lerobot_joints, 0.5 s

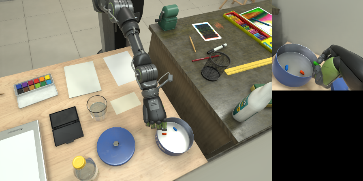R joints 115 -5 -9 45 2 -16 25, 766 -149 73, 34 12 -93, 91 -31 29, 0, tips 19 37 96, 22 58 96, 6 50 62, -12 46 56, -25 45 52. Torso joints 452. Camera 941 -385 688, -49 29 -82, 41 91 8
{"j1.pos": 115.3, "j2.pos": -4.5, "j3.pos": -9.2, "j4.pos": 44.9, "j5.pos": 2.0, "j6.pos": -15.7, "j7.pos": 25.1, "grip.pos": 1, "thumb_x.pos": 18.9, "thumb_y.pos": 37.3, "thumb_z.pos": 96.0, "index_x.pos": 22.1, "index_y.pos": 57.9, "index_z.pos": 96.3, "middle_x.pos": 6.4, "middle_y.pos": 50.0, "middle_z.pos": 61.7, "ring_x.pos": -11.7, "ring_y.pos": 46.3, "ring_z.pos": 56.0, "little_x.pos": -25.5, "little_y.pos": 44.9, "little_z.pos": 51.6, "t1.pos": 452.1}

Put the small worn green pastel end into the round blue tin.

{"j1.pos": 104.5, "j2.pos": -9.9, "j3.pos": -20.9, "j4.pos": 30.0, "j5.pos": 4.1, "j6.pos": -17.0, "j7.pos": 40.4, "grip.pos": 0, "thumb_x.pos": 19.6, "thumb_y.pos": 41.8, "thumb_z.pos": 94.4, "index_x.pos": 23.6, "index_y.pos": 53.3, "index_z.pos": 93.4, "middle_x.pos": 6.3, "middle_y.pos": 50.1, "middle_z.pos": 61.6, "ring_x.pos": -11.7, "ring_y.pos": 46.3, "ring_z.pos": 55.8, "little_x.pos": -25.3, "little_y.pos": 45.0, "little_z.pos": 51.6, "t1.pos": 452.1}
